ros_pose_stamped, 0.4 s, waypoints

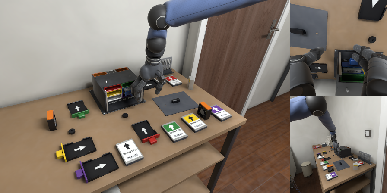R 834 -149 877, 14 0 -99, 1 100 0, 88, tips 0 -56 176, 15 54 178, -15 55 178. Base. Camera 187 274 1388, 70 -44 -56, -51 -86 4
pose: {position: {x: 0.8336, y: -0.1488, z: 0.8767}, orientation: {x: 0.007, y: 0.997, z: 0.001, w: 0.072}}
gripper: {position: 0.0876}
thumb: {thumb_x: 0.0000, thumb_y: -0.0557, thumb_z: 0.1761}
index: {index_x: 0.0152, index_y: 0.0540, index_z: 0.1784}
middle: {middle_x: -0.0152, middle_y: 0.0546, middle_z: 0.1778}
base: {forward: 0.0000, left: 0.0000, turn_left: 0.000}

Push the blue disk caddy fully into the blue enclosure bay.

pose: {position: {x: 0.8693, y: -0.1492, z: 0.8774}, orientation: {x: 0.007, y: 0.995, z: 0.002, w: 0.103}}
gripper: {position: 0.0882}
thumb: {thumb_x: 0.0000, thumb_y: -0.0560, thumb_z: 0.1761}
index: {index_x: 0.0152, index_y: 0.0542, index_z: 0.1784}
middle: {middle_x: -0.0152, middle_y: 0.0546, middle_z: 0.1788}
base: {forward: 0.0001, left: 0.0000, turn_left: 0.001}
